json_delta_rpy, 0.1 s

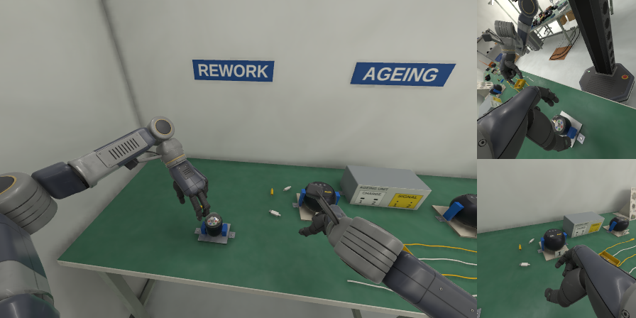R 473 -124 943, 34 41 -85, 77 -64 0, 29, tips 15 16 124, 15 77 125, 6 43 74, -10 40 66, -21 39 60. L 481 213 943, 0 0 -100, 50 87 0, 73, tips 15 -3 124, 24 -91 125, 6 -91 125, -10 -40 66, -21 -39 60. Base. Camera 122 15 1373, 82 13 -56, 16 -99 0

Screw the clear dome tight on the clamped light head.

{"left": {"position": {"x": -3.8, "y": 6.6, "z": 3.5}, "rotation": {"roll": 0.0, "pitch": -0.1, "yaw": 2.6}}}
